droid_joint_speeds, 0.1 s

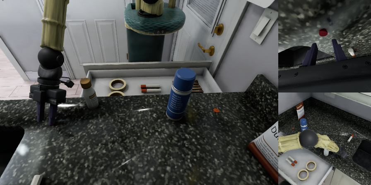R joints 54 68 18 81 -31 0 0, 599 -444 968, 55 -23 -80, 36 93 -2, 38. Torso joints 856. Camera 930 -132 1411, -71 6 -70, 8 100 1

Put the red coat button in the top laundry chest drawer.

[0.06, 0.02, 0.06, 0.03, -0.01, -0.04, -0.01, 0.66, 0.000]
